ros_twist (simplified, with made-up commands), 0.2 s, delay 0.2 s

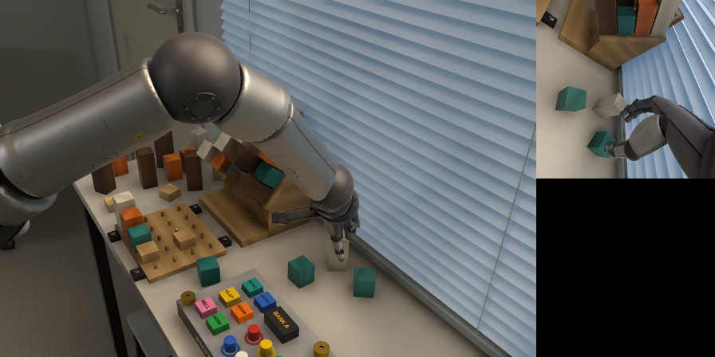R 579 -210 824, 14 -14 -98, 71 70 0, 45, tips 13 10 104, 20 68 105, 5 68 105, -8 34 55. Base. Camera 73 -740 1390, 47 71 -51, 83 -55 0

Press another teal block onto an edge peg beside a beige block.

twist: {linear: {x: 0.024, y: -0.019, z: -0.067}, angular: {x: -0.02, y: 0.00, z: 0.03}}
gripper: {position: 0.045}
thumb: {thumb_x: 0.000, thumb_y: 0.000, thumb_z: 0.000}
index: {index_x: 0.000, index_y: 0.000, index_z: 0.000}
middle: {middle_x: 0.000, middle_y: 0.000, middle_z: 0.000}
ring: {ring_x: 0.000, ring_y: 0.000, ring_z: 0.000}
cmd_vel: {linear: {x: 0.000, y: 0.000}, angular: {z: 0.00}}
